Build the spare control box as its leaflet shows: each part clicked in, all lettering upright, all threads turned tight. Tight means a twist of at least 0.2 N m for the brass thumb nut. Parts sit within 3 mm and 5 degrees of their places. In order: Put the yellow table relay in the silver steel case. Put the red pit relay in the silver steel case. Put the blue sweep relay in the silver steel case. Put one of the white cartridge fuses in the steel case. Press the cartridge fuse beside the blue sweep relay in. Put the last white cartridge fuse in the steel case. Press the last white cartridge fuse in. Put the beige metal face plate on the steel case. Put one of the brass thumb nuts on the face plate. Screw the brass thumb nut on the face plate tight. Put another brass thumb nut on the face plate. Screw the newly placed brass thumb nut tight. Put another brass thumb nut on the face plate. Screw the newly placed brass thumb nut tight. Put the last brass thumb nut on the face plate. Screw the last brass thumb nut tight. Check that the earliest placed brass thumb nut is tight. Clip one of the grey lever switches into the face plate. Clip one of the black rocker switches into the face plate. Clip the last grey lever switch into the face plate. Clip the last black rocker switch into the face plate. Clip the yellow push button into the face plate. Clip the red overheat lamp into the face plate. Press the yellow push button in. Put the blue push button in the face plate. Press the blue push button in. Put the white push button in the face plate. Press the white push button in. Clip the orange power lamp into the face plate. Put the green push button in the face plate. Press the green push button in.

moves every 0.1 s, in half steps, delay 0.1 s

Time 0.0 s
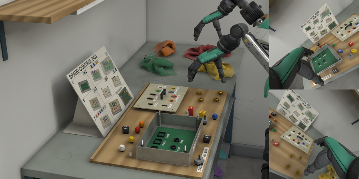C523 R583642746500600499405500530096t515488623i521606624m504606625r487607622l472604602e647627807 L565648637499600501595501469096t515512623i521394624m504394625r487393622l472396602e639658596

hold
B500503500
B501512500
B501523499
B502535499
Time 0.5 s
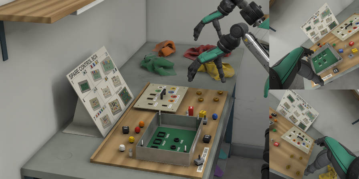C523 R583642744499600499405500530096t515488623i521606624m504606625r487607622l472604602e646627805 L564647635499600500595501469096t515512623i521394624m504394625r487393622l472396602e638658594

B502544499
B502551499
B502554499
B503555499
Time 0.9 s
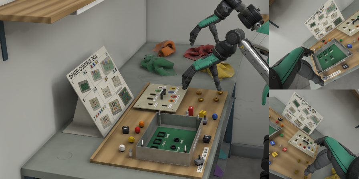C523 R575642725500600499405500530096t515488623i521606624m504606625r487607622l472604602e640627788 L557648616499600500595501469096t515512623i521394624m504394625r487393622l472396602e631658578

B503554499
B503552499
B502546499
L502498502 B502537499
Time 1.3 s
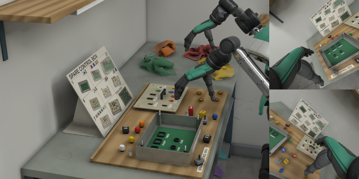C523 R567642703500600499405500531096t515488623i521606624m504606625r487607622l472604602e632627766 L548648594500600501595501469096t515512623i521394624m504394625r487393622l472396602e623658556

B501527500
B501515500
hold
R504498507
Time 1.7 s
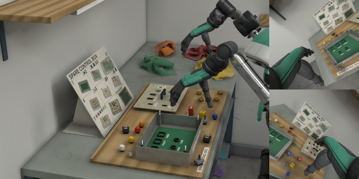C523 R563642693500600500405500531096t515488623i521606624m504606625r487607622l472604602e627627754 L544648584500600501595501469096t515512623i521394624m504394625r487393622l472396602e618658544

hold
hold
hold
hold
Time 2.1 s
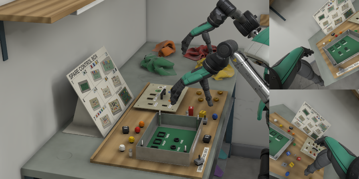C523 R564642695500600499405500531096t515488623i521606624m504606625r487607622l472604602e627627755 L544648586499600501595501469096t515512623i521394624m504394625r487393622l472396602e618658544

hold
hold
R502494500 L502494500
R505480497500500502500e492496500 L504480499500500502500e495492497
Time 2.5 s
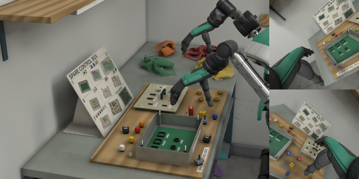C523 R564642694500600499405500531096t515488623i521606624m504606625r487607622l472604602e627627755 L544648586500600501595501469096t515512623i521394624m504394625r487393622l472396602e618658544

R507462496e489484498 L508462498e493476495
R508448498e495470495 L508448498e501454496
R506446501e496466491 L504446499e510440498
R500454500e498466492 L500454500e512442498
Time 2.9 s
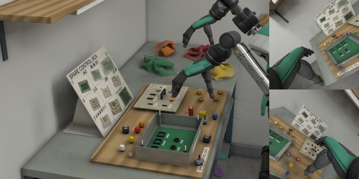C523 R565632694499600499405499531096t515488623i521606624m504606625r487607622l472604602e626624754 L546639585499600501595502469096t515512623i521394624m504394625r487393622l472396602e618652544

R494462501e501466494 L496462501e509448496
R492470502e502470498 L494468501e507454496
R494482501500500498500e500478502 L494480501e501468496
R496498503e496494503 L495496503500500498500e495490497
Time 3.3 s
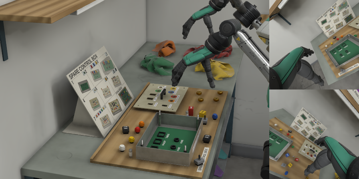C523 R564624694499600499405499531096t515488623i521606624m504606625r487607622l472604602e626616752 L545630585499600501595501469096t515512623i521394624m504394625r487393622l472396602e620640543

R496504503 Le496502499
hold
hold
hold
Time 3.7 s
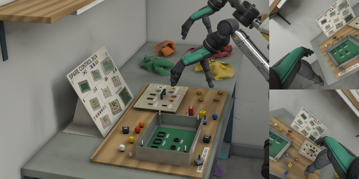C523 R563625695500600499405500531096t515488623i521606624m504606625r487607622l472604602e626616753 L544631586500600500595500469096t515512623i521394624m504394625r487393622l472396602e619639543

hold
R502498498498500500500
R499500494496502501500
R498502490492504502500
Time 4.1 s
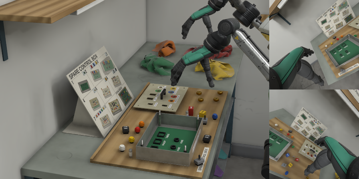C523 R564624694500600498405500531096t515488623i521606624m504606625r487607622l472604602e626616753 L544631586500600500595500469096t515512623i521394624m504394625r487393622l472396602e620638543

R499502486488506500500e502498500
R498502482484508499500e504496501
R498500478478510500500e502498502
R497502474474512501500e503500504
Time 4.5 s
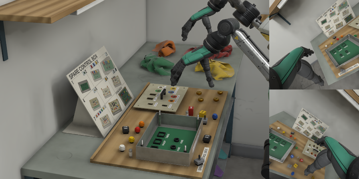C523 R563625690499599488407503536096t515488623i521606624m504606625r487607622l472604602e626615753 L544631586500600500595500469096t515512623i521394624m504394625r487393622l472396602e620638543

R496504470469514500500e503500504
R495502464467518498500e502498500
R497500462462520495500e502498502
R498498458458522494500e505498503
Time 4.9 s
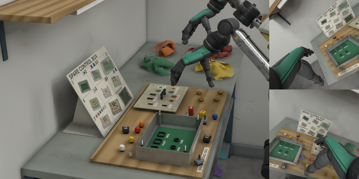C523 R562626682497594465412513545096t515488623i521606624m504606625r487607622l472604602e626615753 L544631586500600500595500469096t515512623i521394624m504394625r487393622l472396602e620638543

R500496457453526491500e505498505
R499496455451528487500e503502505
R497492456446530486500e505498505
R497490456443534481500e505498505
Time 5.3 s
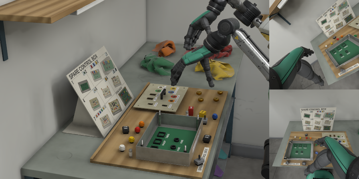C523 R561624671493576435423537552096t515488623i521606624m504606625r487607622l472604602e627615754 L544631586500600500595500469096t515512623i521394624m504394625r487393622l472396602e620638543

R498484458442538475500e505498503
R498480458439540471500e505498503
R496480460436542466500e505498505
R495476464433544460500e505498505
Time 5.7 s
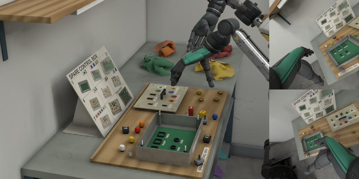C523 R560620661482543411449573545096t515488623i521606624m504606625r487607622l472604602e628614754 L544631586500600500595500469096t515512623i521394624m504394625r487393622l472396602e620638543

R494476471434546454500e505500507
R493476475433546448500e505500505
R491472477430546443500e507498507
R489472484428546437500e508500509
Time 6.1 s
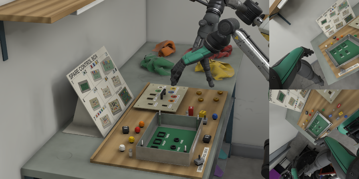C523 R557613654459506409491599510096t515488623i521606624m504606625r487607622l472604602e629614755 L544631586500600500595500469096t515512623i521394624m504394625r487393622l472396602e620638543

R487472488430546432500e507498507
R484474493429544428500e505500505
R483476497428542425500e505500505
R480476502425540421500e505500507
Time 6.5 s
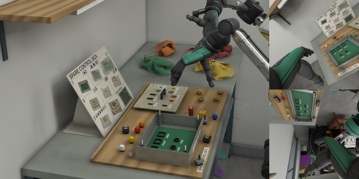C523 R553606653429490431534582453096t515488623i521606624m504606625r487607622l472604602e631613756 L544631586500600500595500469096t515512623i521394624m504394625r487393622l472396602e620638543

R481476506423538417500
R479474508420534414500
R478474511409530410500
R477478509409526420500e503512514
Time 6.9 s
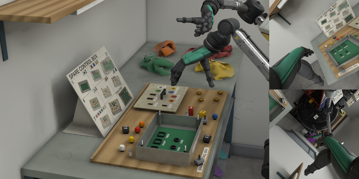C523 R548601655411508455546510412096t515488623i521606624m504606625r487607622l472604602e632613758 L545631585500600500595500469096t515512623i521394624m504394625r487393622l472396602e620638543

R477490509424522448500e498516513
R478508513450522473500
R477532517471526485500e489530516
R480552520485528487500e489530514
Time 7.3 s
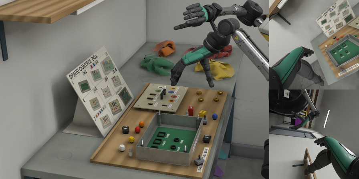C523 R542602658409518463524452416096t515488623i521606624m504606625r487607622l472604602e632617760 L544631586500600500595500469096t515512623i521394624m504394625r487393622l472396602e620638543

R480572524496530480500e489532514
R487588527505530475500e490530512
R496604529514528469500e494526513
R507616535514526458500e497526515
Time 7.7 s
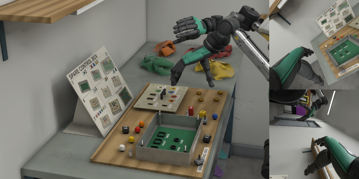C523 R538619664407533484497449414096t515488623i521606624m504606625r487607622l472604602e629623763 L544631586500600500595500469096t515512623i521394624m504394625r487393622l472396602e620638543

R517616544508530447500e499524515
R521608555498536439500e501522514
R525590562485542436500e502520512
R525570564476550440500e507516515
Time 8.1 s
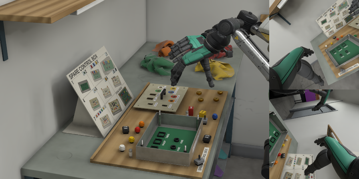C523 R543645676427568505458460419096t515488623i521606624m504606625r487607622l472604602e629629767 L544630585500600500595500469096t515512623i521394624m504394625r487393622l472396602e620638543

R525558564473556444500e507512513
R528544560472556452500e506510509
R529536555473554458500e508508511
R529536551479552463500e506512511
